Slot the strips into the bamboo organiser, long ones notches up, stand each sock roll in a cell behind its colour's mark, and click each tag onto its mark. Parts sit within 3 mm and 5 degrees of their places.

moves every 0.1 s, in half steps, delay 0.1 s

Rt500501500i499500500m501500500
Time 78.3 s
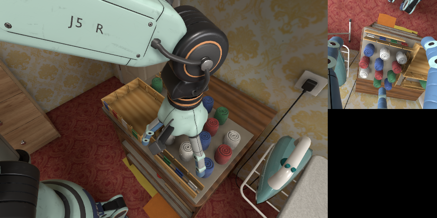C550 R514596303501600500451500587142t500418647i571541647m429541647e437503276

R501508498500508500500t500512500i490494500m510494500
R502518497500518500500
R505526496500528500500t500510499i491495499m509495499
R505530496500534500500t500507499i491495499m509495499
R505534496500536500500t500506500i490495500m510495500
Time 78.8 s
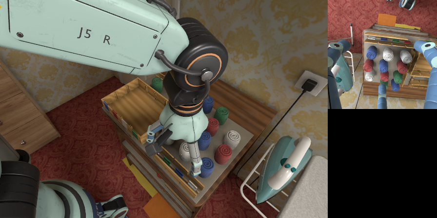C550 R515600303501600500466500594121t500431647i559534647m441534647e438503277

R506534495500536500500t500505500i490494500m510494500
R506534495500536500500t500506500i489494500m511494500
R506534495500536500500t500507500i490494500m510494500
R506534495500536500500t500508500i490494500m510494500
R505534494500536500500t500509500i490494500m510494500
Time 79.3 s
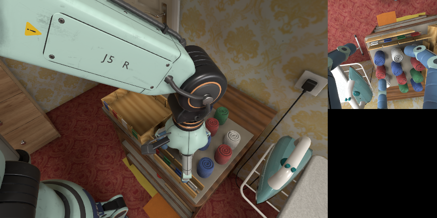C550 R517610301500600500500500600090t500442646i543525647m456525647e444504278

R504532495501536498500t500509500i490494500m510494500
R505534496500536497500t500509500i490494500m510494500
R506534495498536499500t500511500i490494500m510494500
R506532495500536500500t500512500i489494500m511494500
R506534495500536500500t500512500i489494500m511494500
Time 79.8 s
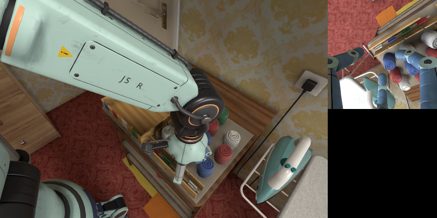C550 R518619300501600500534500594057t500457647i529517647m471517647e449506280

R506536495500536500500t500512500i489494500m511494500
R506538495500536500500t500512500i495497500m505497500
R506538495500536500500t500512500i495497500m505497500
R506538495500536500500t500511500
R505540496501536498500t500506498i489494496m511494496
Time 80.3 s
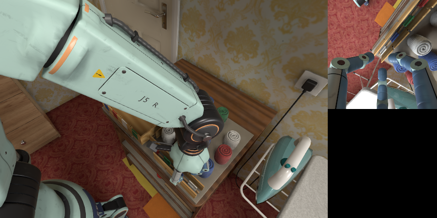C550 R520630299500600500565500576027t500476647i517510647m483510647e457508282

R502540497501528498500t500504500i499499500m501499500
R502538497500520500500t500507497i491495495m509495495
R501526498t500513494i486492491m514492491
R500512500500504500500t500499501i504502501m496502501
hold
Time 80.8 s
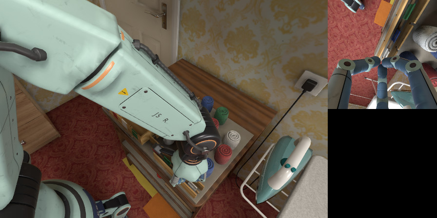C550 R521639298500600500578500562000t500489642i506503641m494503641e464511284

Ri509506505m491506505
hold
B501503504
B504510514
B507517526
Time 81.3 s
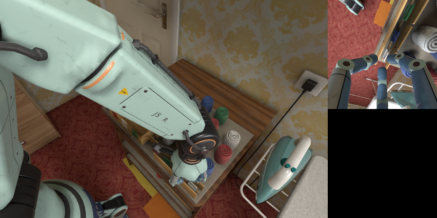C550 R520639299500600500578499563020t500482647i516509647m484509647e464511284

B509521531
B509521530
B506514519
hold
hold
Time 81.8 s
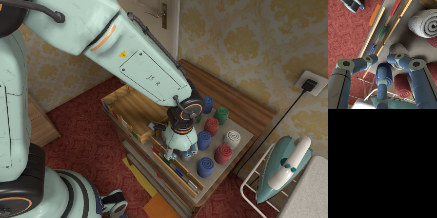C550 R516639319501600500572500570020t500482647i516509647m484509647e461511298

hold
hold
hold
hold
hold
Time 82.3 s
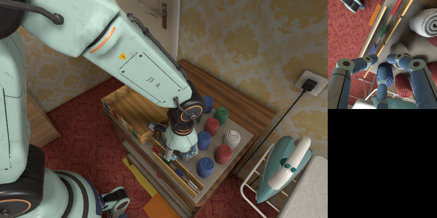C550 R516639317500600500572500569020t500482647i516509647m484509647e461511297

R500514500
R500528500
R502538501
R502544501
R500546500
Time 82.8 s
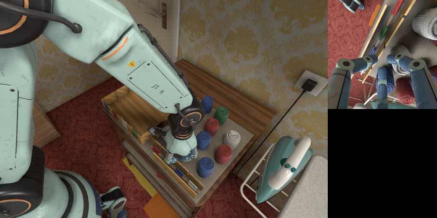C550 R517645317500600500572500569020t500482647i516509647m484509647e465513299

R500542500
R500534500
R498522499t500505500i495497500m505497500
R498512499
R500506500t500505500i495497500m505497500
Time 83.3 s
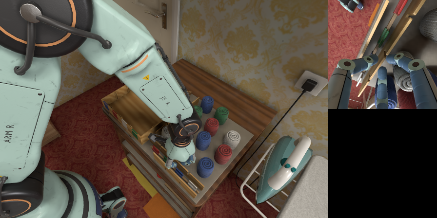C550 R516655317500600500572500569016t500484647i514508647m486508647e472518302

Rt500505500i495497500m505497500
Rt500505500i495497500m505497500
Rt500500499i495497500m505497500
Rt500502499i498498499m504497499
Rt500512494i487492491m513492491
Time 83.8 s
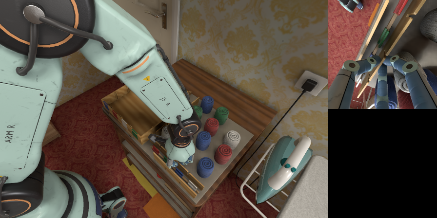C550 R517655318500600500572500569005t500487647i508505648m492505648e473518302

Rt500522487i477486481m523486481
Rt500528482i471482473m529482473
Rt500526483i471482473m528482473
R500496500
R500482500
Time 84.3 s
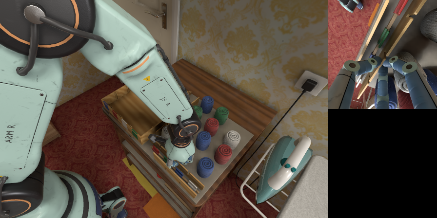C550 R517655317500600500572500569000t500491646i505504646m495504646e473518302

R500464500
R500444500
R500428500
R499424502
R494430508
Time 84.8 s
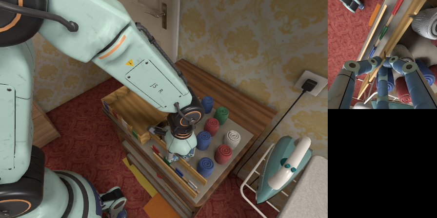C550 R516641317501600500572499569000t500491646i505504646m495504646e464513299

R480444530
R462460551
R449476569
R443488577
R439494582
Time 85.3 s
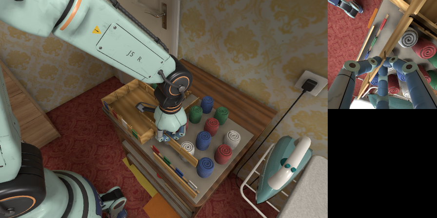C550 R509629328501600500572499569000t500491646i505504646m495504646e452508297

R440498580
R439500579502498501500
R439500579
R440502580
R439504582
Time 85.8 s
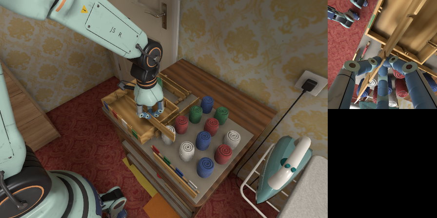C550 R490628352501600500571499570000t500491646i505504646m495504646e449508301

R441506579
R445512574
R450526567
R459538555
R477540535
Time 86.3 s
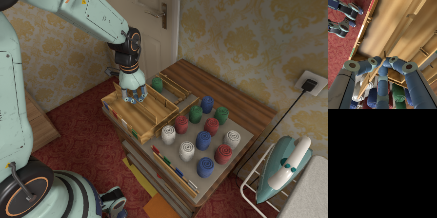C550 R475633372501600500571499570000t500491646i505504646m495504646e449511312

R490534513
R498520503
hold
R500500500502500501500
hold
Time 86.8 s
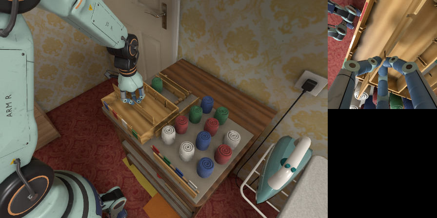C550 R473639375500600501572499570000t500491646i505504646m495504646e450514318

hold
R499508502500500503500
R499514502499502504500
R499510502
hold
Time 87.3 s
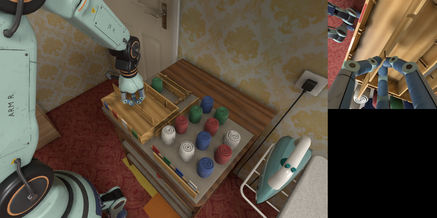C550 R472640376498600501572501569000t500491646i505504646m495504646e451515319

hold
hold
hold
R500500500500498500500
hold
hold
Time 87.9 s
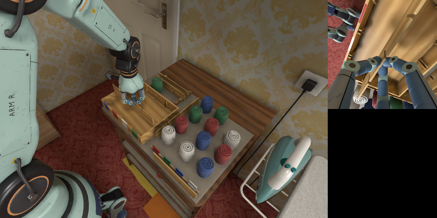C550 R472640376498600501572501570000t500491646i505504646m495504646e451515319

R500508500
R501514498
R501516498
R500512500
hold
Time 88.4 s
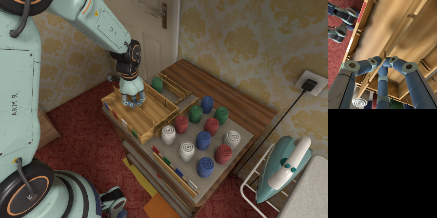C550 R472643376498600501571501570000t500491646i505504646m495504646e452516321

R498502499
hold
R500500500
R500502500
R500512500
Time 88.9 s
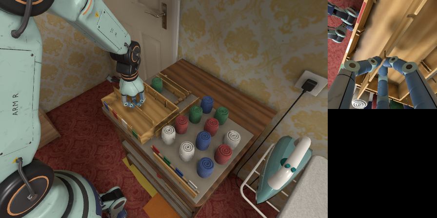C550 R472644376498600501572501570000t500491646i505504646m495504646e452516321

R500524500
R499532502
R500534500
R500532500
R500528500t500519489i477486482m522486482
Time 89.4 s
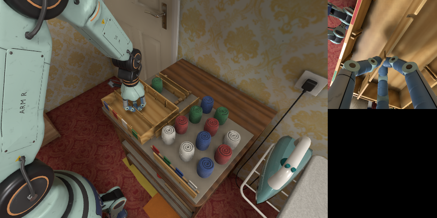C550 R472651376498600501572501570000t500491646i505504646m495504646e454519325

R500518500t500507497i492495495m508495495
Rt500499500i501500500m499500500
Rt500497500i503501500m498501500
Rt500495500i504502500m496502500
Rt500494500i506503500m493503500
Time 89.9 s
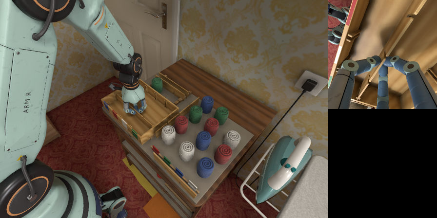C550 R472654376498600501571501570005t500488646i508506646m493506646e455521328

Ri507503500m492503500
Rt500499500i505501500m495501500
hold
R500500500
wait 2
R500482500500502500500
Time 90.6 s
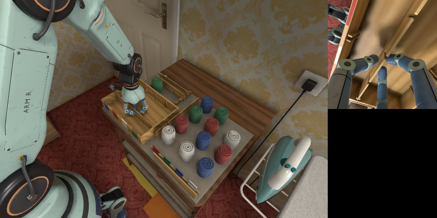C550 R472654376498600501571501570017t500484646i515508646m486508646e455521328

R504462501500504500500
R516444502500512500500
R530438503498524499500t500498500i501501500m498501500
R540450503498532499500
R545468503500534500500
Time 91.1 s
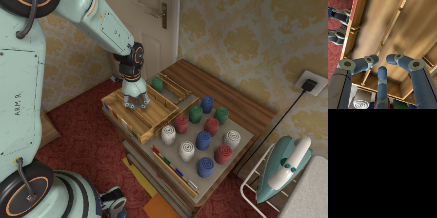C550 R476643376499600501578501562018t500483646i515508646m486508646e453517321

R545480503500536500500
R545490503498536499500
R546496505498536499500
R546498505498538499500
R545500503500536500500
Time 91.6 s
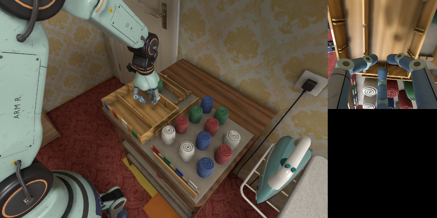C550 R488638377499600501595501532021t500482646i516509646m484509646e457517320

R546500502500536500500
R546500502498536499500
R545500503498536499500
R545500503500536497500
R545500503501536498500
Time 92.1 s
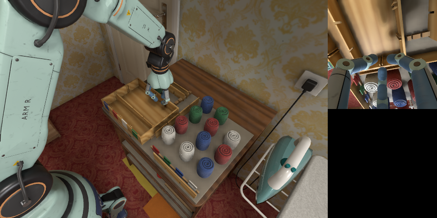C550 R501638378499600500600501497021t500482646i516509646m484509646e462521322

R546500505500536500500
R546500505498536499500
R546502505500536497500
R545502503501536498500
R545504503500536500500
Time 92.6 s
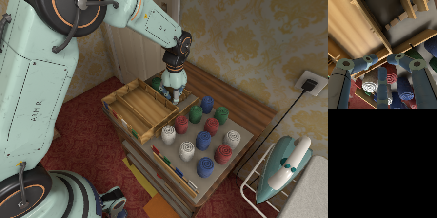C550 R514638379500600500593500463021t500482646i516509646m484509646e468525324

R546506502500536500500
R545510503500536500500
R545516503500536497500
R533522502500526497500
R519526502500514500500
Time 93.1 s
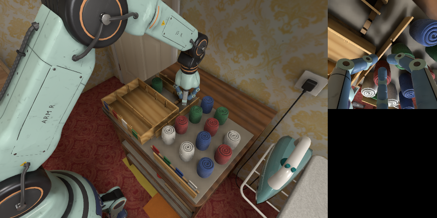C550 R526640380500600500575500434021t500482646i516509646m484509646e475531326

R507518500500506500500
hold
R500500500501500498500
hold
hold
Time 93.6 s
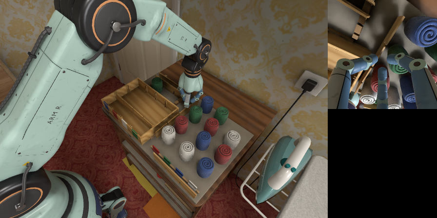C550 R529644380500600500570500429021t500482646i516509646m484509646e477534328

R499514502
R499530502
R500540500
R500540500
R500532500
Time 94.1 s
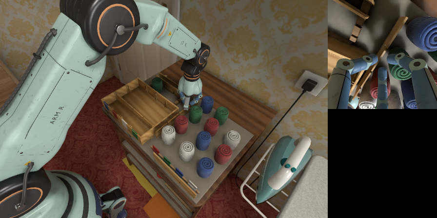C550 R529649380500600501570500429021t500482646i516509646m484509646e478536329

R500522500t500505500i497498500m503498500
R500512500
R500506500t500505500i497498500m503498500
Rt500505500i496498500m503498500
Rt500505500m503498500
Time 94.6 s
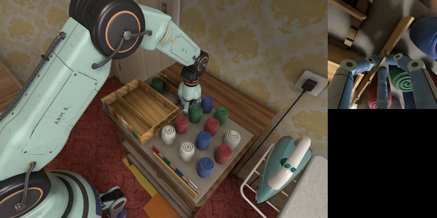C550 R529655380500600501570500429013t500487646i513507646m487508646e480539331

Rt500505500i496498500m504498500
Rt500499500i501500500m504498500
Rm504497500
Rm505496500
Rm505496499
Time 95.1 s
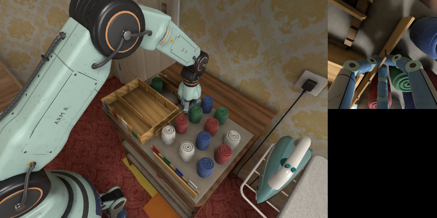C550 R529655380500600501570500429008t500488647i511507647m491506647e480539331

Rt500502499i499500500m502498499
R500498500t500512494i487493493m512492491
R500482500t500521488i476486483m523486481
R499460502t500526483i472483476m529482473
R494434501500496500500m527482475
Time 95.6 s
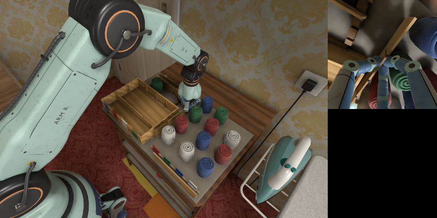C550 R529653380501600501570500429001t500490646i507505644m495504645e479538330

R489416504498492499500i475484478m527482474
R476414509498482499500
R463428513499472502500
R458446516499466502500
R456466515500464500500
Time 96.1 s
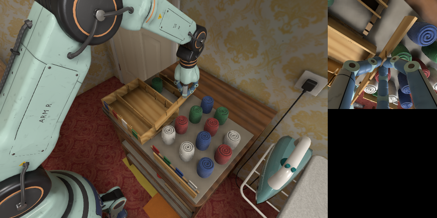C550 R523633382501600500579499439000t500491646i506505644m496504645e471528325

R456482515500464500500
R456492515499464502500
R455496517499462502500
R454498518500464500500
R455500517500464500500
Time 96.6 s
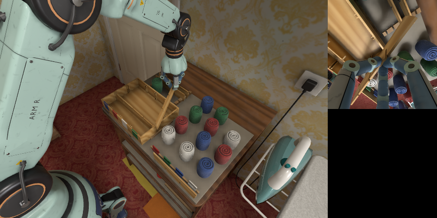C550 R511628386501600500595499470000t500491646i506505644m496504645e465524325

R456500515499464502500
R455500517499464502500
R455500517500464500500
R455500517500464500500
R456500515499464502500
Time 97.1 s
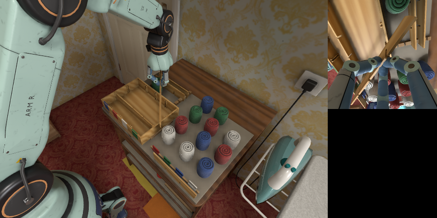C550 R499628391502600500600498505000t500491646i506505644m496504645e459522326

R456500515499464502500
R455500517500464500500
R455500517500464500500
R455502517500464500500
R455508517500464500500
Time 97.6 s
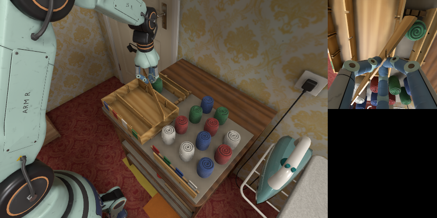C550 R486628395502600500592499539000t500491646i506505644m496504645e455520327

R456512515499466502500
R458522513499466502500
R462534514500468500500
R474538511500478500500
R488534503
